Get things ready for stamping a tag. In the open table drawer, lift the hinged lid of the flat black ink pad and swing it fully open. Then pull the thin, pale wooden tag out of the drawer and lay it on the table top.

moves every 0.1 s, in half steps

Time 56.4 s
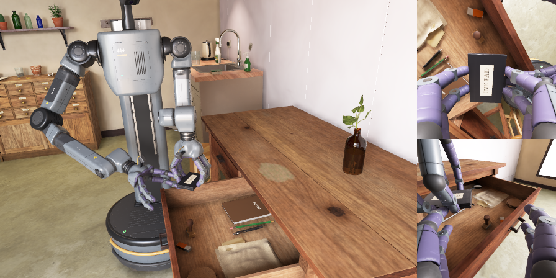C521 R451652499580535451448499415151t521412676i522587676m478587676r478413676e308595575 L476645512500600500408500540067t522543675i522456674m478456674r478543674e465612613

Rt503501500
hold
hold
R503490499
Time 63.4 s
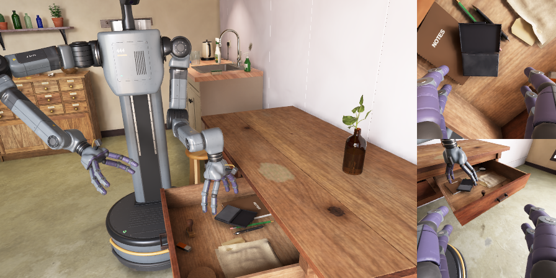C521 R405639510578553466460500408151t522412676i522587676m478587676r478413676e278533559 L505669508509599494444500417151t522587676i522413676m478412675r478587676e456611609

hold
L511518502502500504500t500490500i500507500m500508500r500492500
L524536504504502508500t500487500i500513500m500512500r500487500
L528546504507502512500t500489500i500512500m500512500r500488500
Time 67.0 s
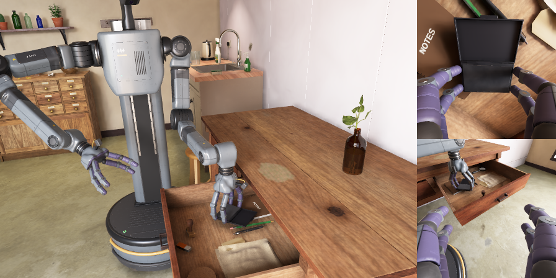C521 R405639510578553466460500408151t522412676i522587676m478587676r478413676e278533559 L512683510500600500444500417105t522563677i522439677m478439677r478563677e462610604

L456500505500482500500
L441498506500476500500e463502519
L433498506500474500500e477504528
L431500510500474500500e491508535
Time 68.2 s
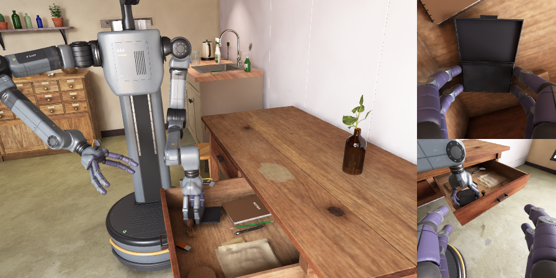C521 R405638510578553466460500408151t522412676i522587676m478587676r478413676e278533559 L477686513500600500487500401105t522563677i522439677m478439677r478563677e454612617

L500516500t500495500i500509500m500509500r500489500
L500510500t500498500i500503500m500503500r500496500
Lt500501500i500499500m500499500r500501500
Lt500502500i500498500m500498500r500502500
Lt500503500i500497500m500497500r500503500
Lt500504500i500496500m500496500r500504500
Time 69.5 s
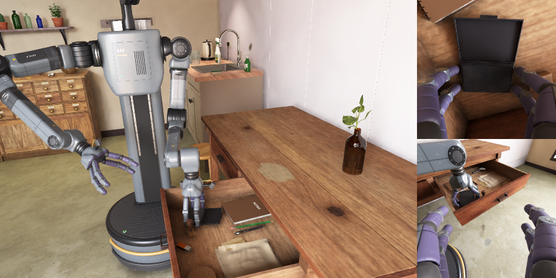C521 R405639510578553466460500408151t522412676i522587676m478587676r478413676e278533559 L477688513500600500487500401115t522568677i522434677m478433677r478567676e454612617

L500490500m500501500
L500482500i500499500m500499500r500501500
L500476500i500498500
L500474500
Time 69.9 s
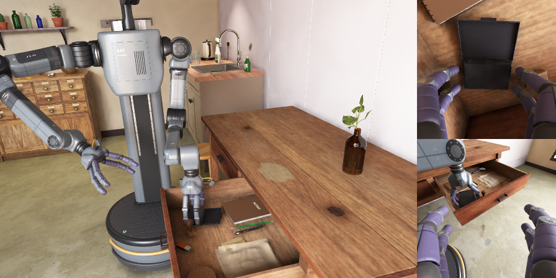C521 R405639510578553466460500408151t522412676i522587676m478587676r478413676e278533559 L477685513500600500487500401115t522568677i522434677m478433677r478567676e453612617

L502482501t500500499i500498499
Lm500499499
hold
Lr500501499
L501496498
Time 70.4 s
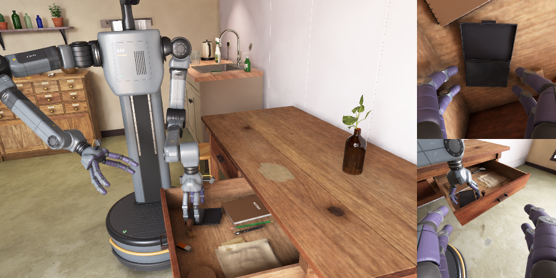C521 R405639510578553466460500408151t522412676i522587676m478587676r478413676e278533559 L477682513500600500487500401118t522568676i522431676m478432676r478568676e453612617

L504480498
L508460496500502500500
L513444492499508497500e513500492
L519438486499514494500
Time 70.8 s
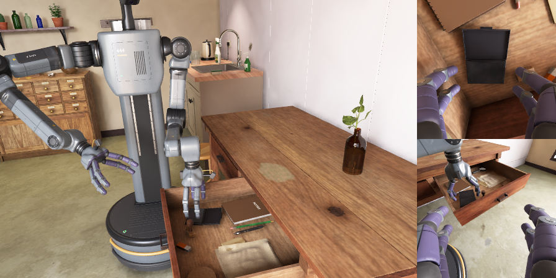C521 R405639510578553466460500408151t522412676i522587676m478587676r478413676e278533559 L478676512501600499485500401118t522568676i522431676m478432676r478568676e454612616

L524450482498520492500e508498484
L526466479498524489500e499496483
L527476477496528488500e511498488
L527480477496528488500e525502495
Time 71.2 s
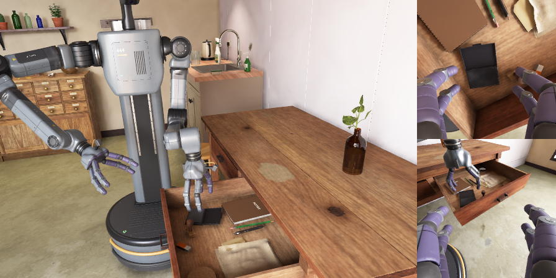C521 R405639510578553466460500408151t522412676i522587676m478587676r478413676e278533559 L485665507509600496466499406118t522568676i522431676m478431676r478568676e456612613

L526484479496524488500
L522486481495520489500
L511492491497512493500
L502498497
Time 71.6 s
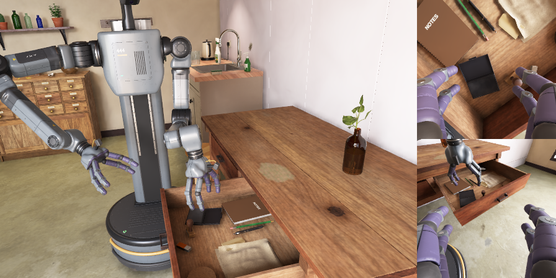C521 R405638510578553466460500408151t522412676i522587676m478587676r478413676e278533559 L489663503515599492453500412118t522568676i522431676m478431676r478568676e461612613

hold
L500500500
hold
Lt500503501i500497501m500497501r500503501
Lt500509501i500491501m500491501r500509501
Lt500515501i500485501m500485501r500515501
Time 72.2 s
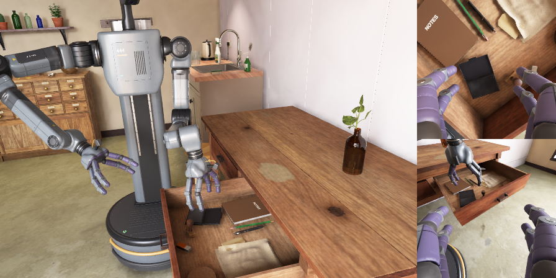C521 R405639510578553466460500408151t522412676i522587676m478587676r478413676e278533559 L489663503515598492453500412125t522572676i522427676m478428676r478572676e461612613

Lt500515500i500485500m500485500r500515500
Lm500490499
Lt500505499i500496499
hold
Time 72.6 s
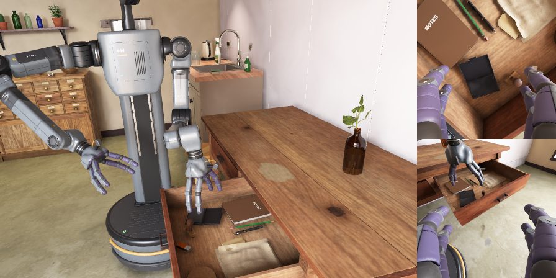C521 R405639510578553466460500408151t522412676i522587676m478587676r478413676e278533559 L489663503515598492453500412151t522587676i522413676m478413676r478587676e461612613

Lt500500499
L501500498500502500500t500494500i500504500m500504500r500496500
L511504488495508497500t500487500i500512500m500512500r500488500
L519508474493516493500t500488500i500512500m500512500
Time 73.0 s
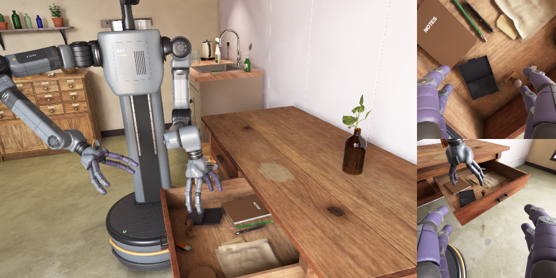C521 R405639510578553466460500408151t522412676i522587676m478587676r478413676e278533559 L490663502516598490450499413144t522581676i522418676m478418676r478582677e462612613

L524510468491520492500t500491500i500511500m500511500r500490500
L525508466488520492500t500494500i500511500m500511500r500490500
L527510467489520491500t500495500i500511500m500511500r500490500
L527510467489520491500t500495500i500511500m500511500r500490500
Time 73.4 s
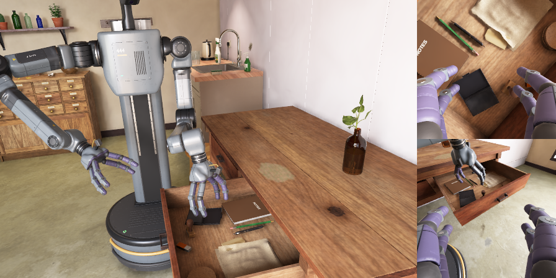C521 R405638510578553466460500408151t522412676i522587676m478587676r478413676e278533559 L496665494520596481437497422118t522570676i522433676m478433676r478568677e468612612

L525510466489518491500t500494500i500511500m500511500r500490500e531498504
L525510466487518491500t500493500i500511500m500512500r500490500
L527510467487520491500t500492500i500504500m500505500r500490500
L527508467489520491500t500491500i500504500m500505500r500496500
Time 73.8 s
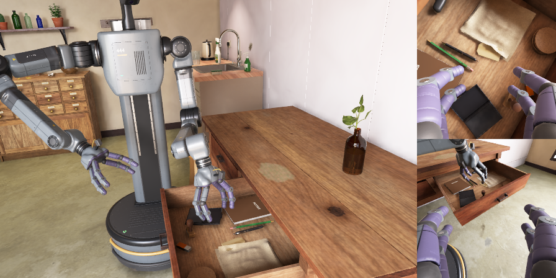C521 R405639510578553466460500408151t522412676i522587676m478587676r478413676e278533559 L501667487523593471428496431100t522564676i522444676m478444676r478558676e474611612

L527508467489520491500t500491500i500503500r500496500
L525510466488520492500t500502500i500504500m500504500
L524512468488520492500t500499500i500510499m500510499r500490499
L525510466489520491500t500497500i500501500m500501500r500499500
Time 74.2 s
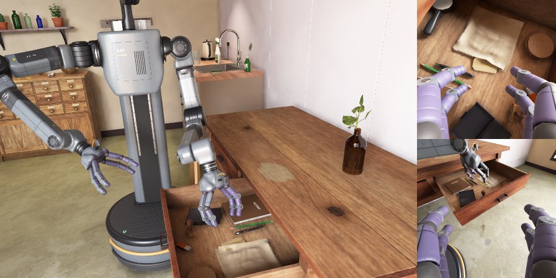C521 R405639510578553466460500408151t522412676i522587676m478587676r478413676e278533559 L507669479524589460418497443091t522558676i522447676m478448676r478553676e479611612

L527510467489520491500m500498500r500501500
L527508467488520492500e532494499
L525508469488518492500e532492499
L521508476491516492500
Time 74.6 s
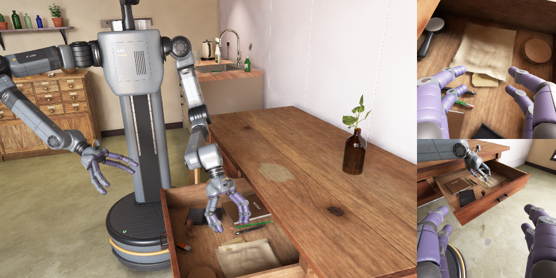C521 R405639510578553466460500408151t522412676i522587676m478587676r478413676e278533559 L513671471523583450410499456086t522553676i522448676m478448676r478552676e486609610

L512504486493510496500
hold
hold
L500500500
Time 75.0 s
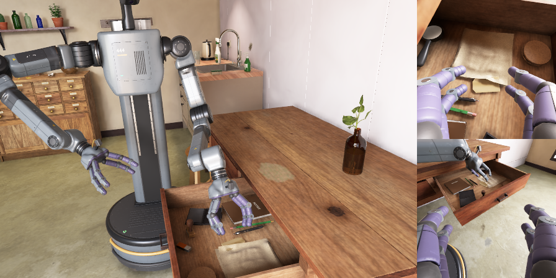C521 R405639510578553466460500408151t522412676i522587676m478587676r478413676e278533559 L515672468522581445407500462086t522553676i522448676m478448676r478552676e487608610

hold
hold
hold
hold
L500520500
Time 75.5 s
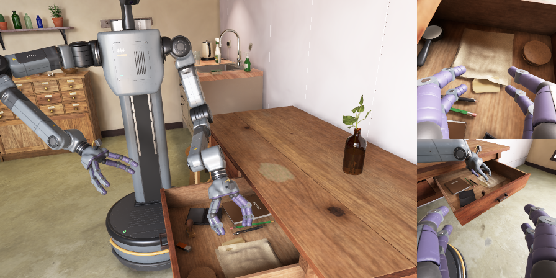C521 R405639510578553466460500408151t522412676i522587676m478587676r478413676e278533559 L515672468522581445408500462086t522553676i522448676m478448676r478552676e487608610

L500540500
L499544502
L499538502
L499530502
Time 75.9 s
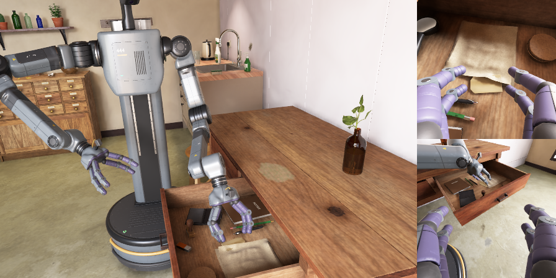C521 R405639510578553466460500408151t522412676i522587676m478587676r478413676e278533559 L515681468522581446408500462086t522553676i522448676m478448676r478552676e485609609

L500522500
L500512500
hold
hold
Lt500496500i500504500m500504500r500496500
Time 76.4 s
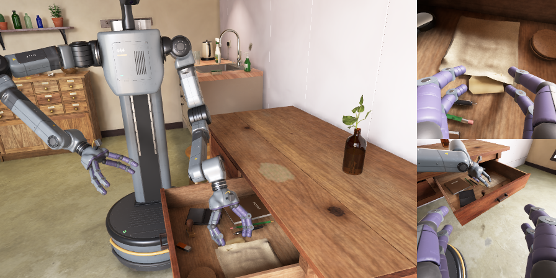C521 R405639510578553466460500408151t522412676i522587676m478587676r478413676e278533559 L515684468522581445408500462086t522553676i522448676m478448676r478552676e485609608

Lt500488493i500512491m500512491r500488492
Lt500488492i500512490m500512490r500488491
Lt500490489r500492492
Lt500495492i500504493m500504493r500496492
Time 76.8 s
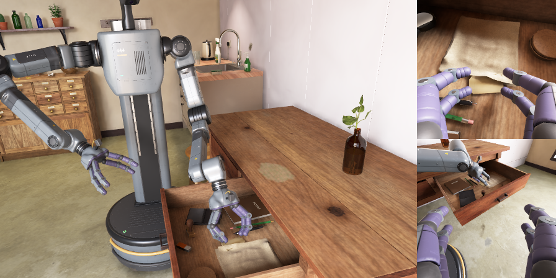C521 R405639510578553466460500408151t522412676i522587676m478587676r478413676e278533559 L515684468522581445408500462062t522541669i522460668m478460668r478540669e485609608

Lt500497500i500503500m500503500r500497500
Lt500501501i500501496m500502496r500498495
Lt500499500i500501500m500501500r500499500
Lt500497500i500506497m500506497r500494497
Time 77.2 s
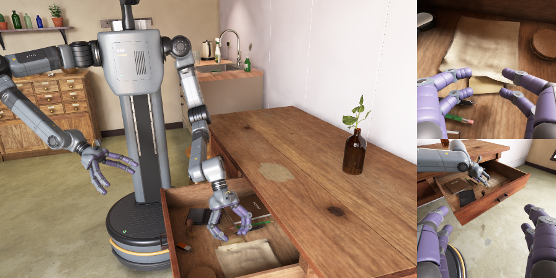C521 R405639510578553466460500408151t522412676i522587676m478587676r478413676e278533559 L515684468522581445408500462056t522538666i522463664m478464664r478536664e485609608

Lt500501499i500500498m500499498r500501498
Lt500500499i500500499m500500499r500500499
Lt500496497i500504498m500504498r500496498
L500502500t500500497i500498500m500498500r500502500
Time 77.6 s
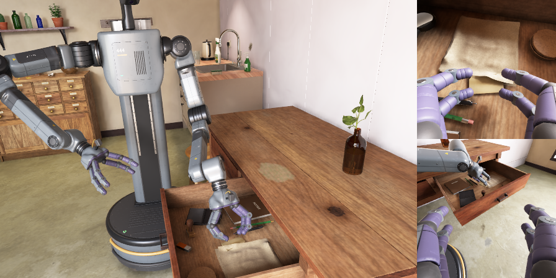C521 R405639510578553466460500408151t522412676i522587676m478587676r478413676e278533559 L515684468522581445408500462051t522536664i522465662m478465662r478535662e485609608

hold
L500502500
L499504497
L501506496
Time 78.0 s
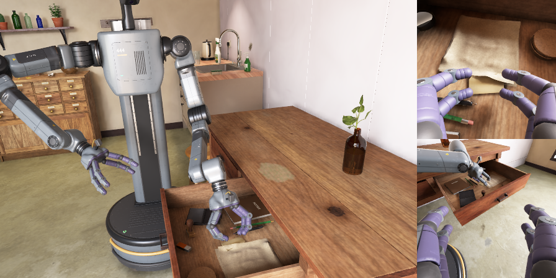C521 R405639510578553466460500408151t522412676i522587676m478587676r478413676e278533559 L515685468522581445408500462054t522537662i522464662m478463662r478537662e484609608

L502504497
L501502498
hold
hold
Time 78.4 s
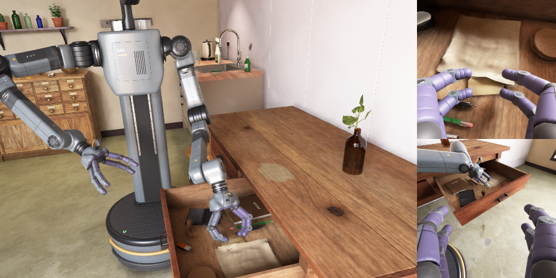C521 R405639510578553466460500408151t522412676i522587676m478587676r478413676e278533559 L515685468522581445408500462055t522537662i522463662m478463662r478537662e484608607

L497496505
L493494510
L492490516
L489486517e506504521
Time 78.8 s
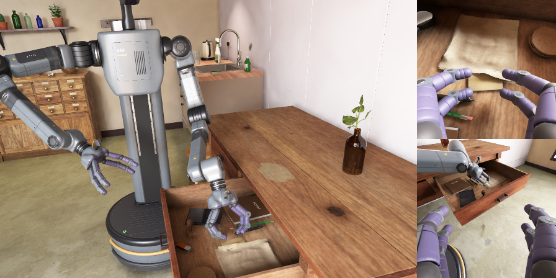C521 R405639510578553466460500408151t522412676i522587676m478587676r478413676e278533559 L514684470522581445408500462055t522537662i522463662m478463662r478537662e484609610

L488484518
L487486520
L484484521
L485484519
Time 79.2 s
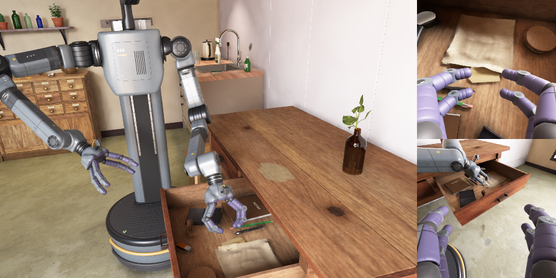C521 R405639510578553466460500408151t522412676i522587676m478587676r478413676e278533559 L511681474522581445407500462055t522537662i522463662m478463662r478537662e484610615

L491490511
hold
hold
hold
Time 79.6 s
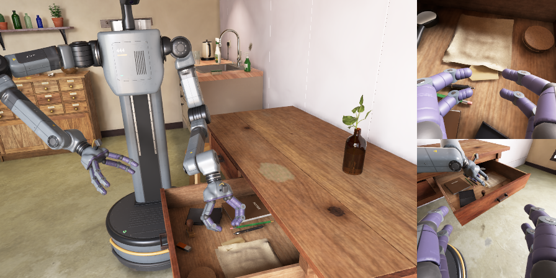C521 R405639510578553466460500408151t522412676i522587676m478587676r478413676e278533559 L509679475522581445408500462055t522537662i522463662m478463662r478537662e484610617

L507500490506500502500t500501504i500496507m500496507r500504507
L512502482509498504500t500509514i500495512m500495512r500504512
L514504478509498504500i500495511m500496511r500505511
L515506481509500504500i500495507m500495507r500505507
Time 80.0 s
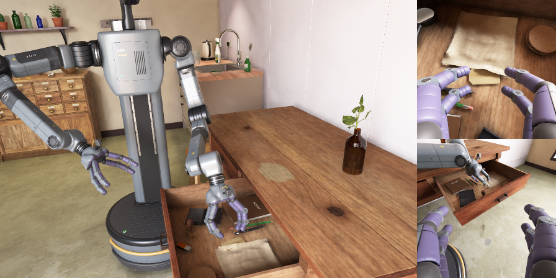C521 R405639510578553466460500408151t522412676i522587676m478587676r478413676e278533559 L511680472521584450408500461068t522545674i522457673m478457672r478543673e485609611

L515504481509500504500
L514506483508500503500i500498502m500498502
L509510487506500502500
L504516493
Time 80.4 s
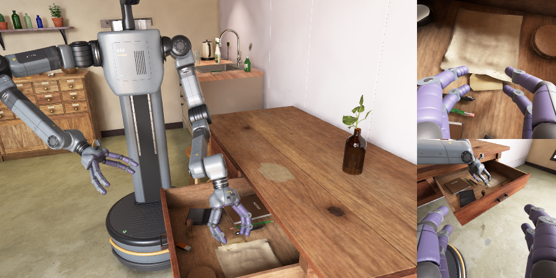C521 R405639510578553466460500408151t522412676i522587676m478587676r478413676e278533559 L514682469519587455408500461073t522546676i522454676m478454676r478546676e486607603

L501516498
L500516500
L500510500
hold
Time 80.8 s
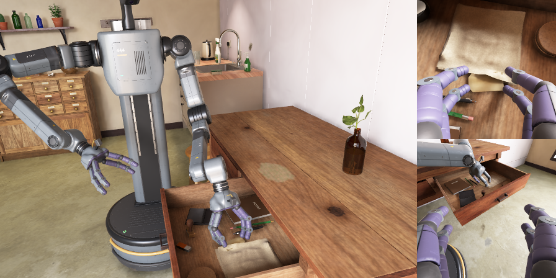C521 R405639510578553466460500408151t522412676i522587676m478587676r478413676e278533559 L514685468519587455408501461073t522546676i522454676m478454676r478546676e485607602

hold
hold
L504500498
L505502496
L502504497
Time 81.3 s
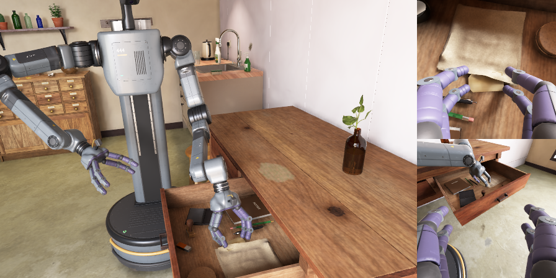C521 R405638510578553466460500408151t522412676i522587676m478587676r478413676e278533559 L515685468519587455408501461073t522546676i522454676m478454676r478546676e485606601

L501504498
L500506500
Lr500500501
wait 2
L501506498t500498500i500503500m500503500r500496500
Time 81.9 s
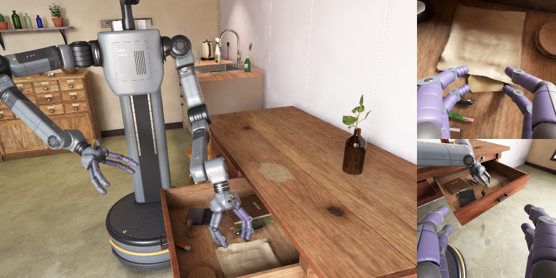C521 R405638510578553466460500408151t522412676i522587676m478587676r478413676e278533559 L515686468519587455408500461073t522546676i522454676m478454676r478546676e485606601

Lt500494499i500509499m500510499r500490499
L498506499500504500500t500489498i500516497m500517497r500483497
L495504504500510500500t500487498i500518496m500520495r500480495
L492506509500518500500t500491499m500518496e521500516
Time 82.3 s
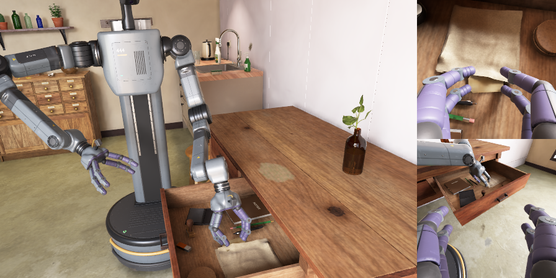C521 R405639510578553466460500408151t522412676i522587676m478587676r478413676e278533559 L514685468517587454406500466044t522534674i522471673m478457675r478542675e486606601

L488506511500526500500t500508499i500488500m500499498r500502498
L486504514502530501500m500499498r500503498
L484504516502534501500
L487502516500536500500m500499499r500503500
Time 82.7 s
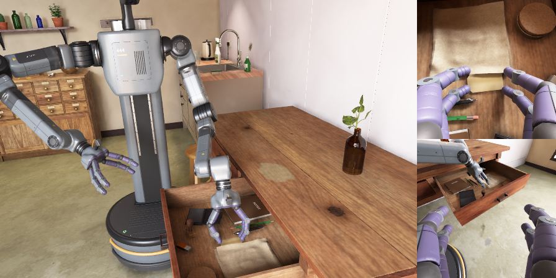C521 R405639510578553466460500408151t522412676i522587676m478587676r478413676e278533559 L511686471506588452401501490067t522543673i522458674m478455673r478544673e492606606

L488500514499534502500r500502500
L491502513501532503500r500501500
L492502512501530503500t500497495i500503493m500505493r500495493
L494506506500518500500t500495492i500504492m500506492r500494492
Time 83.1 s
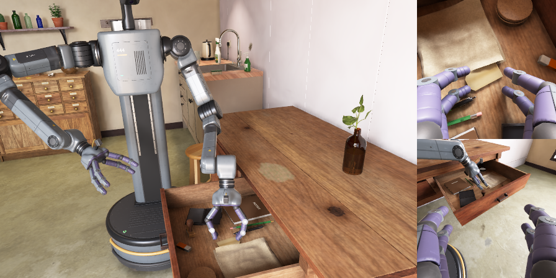C521 R405638510578553466460500408151t522412676i522587676m478587676r478413676e278533559 L509686473494588452401500513063t522542671i522459670m478459669r478541669e498604609

L498508499500506500500t500495492i500504492m500505492r500495492
L499506497t500496493i500502495m500502496r500498496
L499502497t500498501i500503500m500504500r500496500
Lt500495501i500509499m500509499r500491499
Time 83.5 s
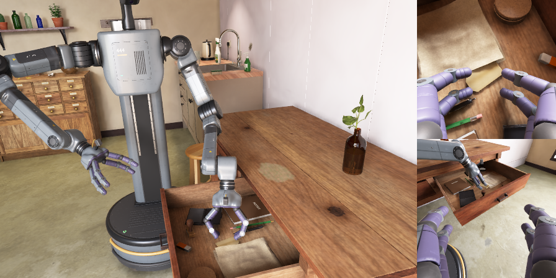C521 R405639510578553466460500408151t522412676i522587676m478587676r478413676e278533559 L508688473493588452401500514055t522537664i522462664m478462664r478538664e498604608

Lt500496501i500507500m500508499r500492499
L500496500t500498499i500504499m500504499r500496499
L500490500t500499498i500502498m500501498r500499498
L502484501t500504498i500495497m500494498r500506498
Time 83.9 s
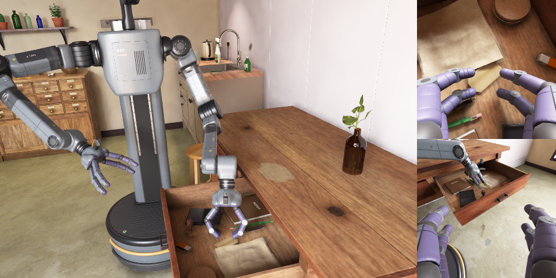C521 R405639510578553466460500408151t522412676i522587676m478587676r478413676e278533559 L508686473493588452401500514045t522533664i522469663m478469662r478531663e498604608

L502480501t500502498i500496500m500496500r500504500
L500488500t500497497i500503498m500503498r500497498
L500496500t500501498i500497499m500497499r500503499
L500500500m500497499r500503499
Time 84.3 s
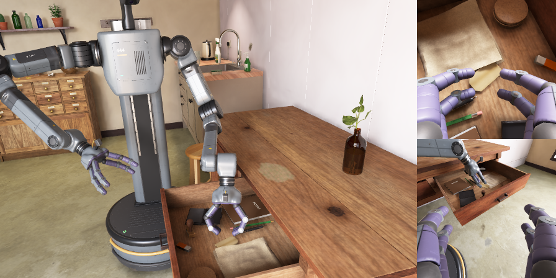C521 R405639510578553466460500408151t522412676i522587676m478587676r478413676e278533559 L508684473493588452401500514048t522534661i522467661m478467661r478533661e499604609

hold
L501500498
L506498484497494505500
L511498469496488509500
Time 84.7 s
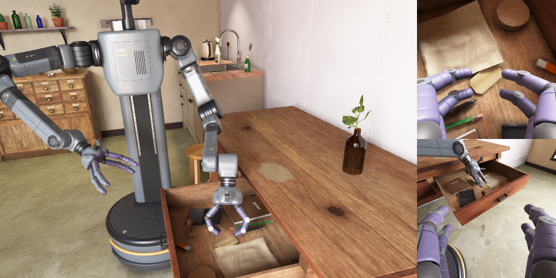C521 R405638510578553466460500408151t522412676i522587676m478587676r478413676e278533559 L509684471493587451401498511054t522537661i522463661m478464661r478536661e499604608

L514498464497484512500e495494468
L514498464495484511500
L512502472494486508500
L507508483496490507500
